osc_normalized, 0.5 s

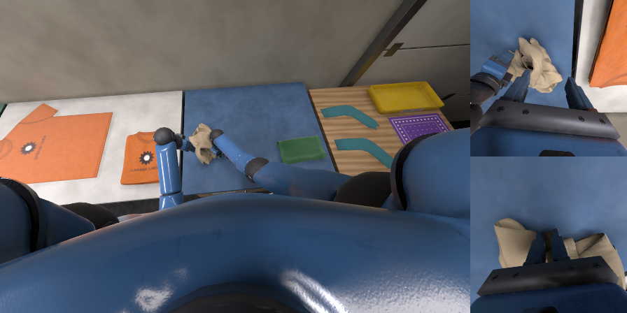R 492 43 816, 0 0 -100, -67 74 0, 17. L 473 211 982, 25 -9 -96, 34 94 0, 70. Base. Head -6 67. Camera 88 -6 1725, 38 -4 -92, -11 -99 0

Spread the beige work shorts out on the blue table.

[0.028, -0.034, -0.011, -0.011, -0.001, 0.000, 0.88, 0.000, 0.000, 0.000, 0.000, 0.000, 0.000, -0.49, 0.000, 0.000, 0.000, 0.000, 0.000]
